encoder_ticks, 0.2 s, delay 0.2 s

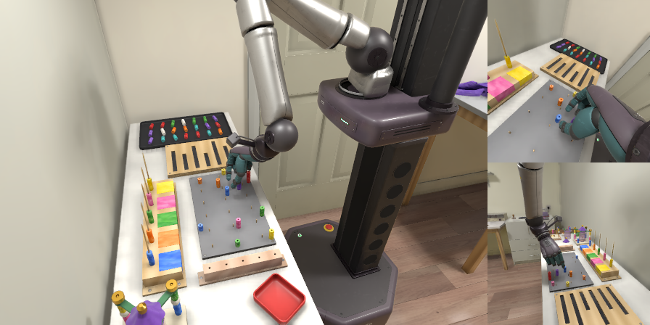R joints 13 63 41 121 76 -75 15, 451 30 50, 34 3 -94, 10 -100 0, 12, tips 15 28 125, 16 66 126, 6 44 74, -10 40 66, -21 39 59. Torso joints 755. Base. Camera 614 699 611, -23 -78 -59, -96 29 -1
2198,2762,2516,3423,2918,1196,2219,12,15,28,125,16,66,126,6,44,74,-10,40,66,-21,39,59,755,0,0,2048

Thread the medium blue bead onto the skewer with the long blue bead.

2192,2779,2506,3401,2909,1200,2215,12,15,27,124,15,66,126,6,44,74,-10,40,66,-21,39,59,755,0,0,2048
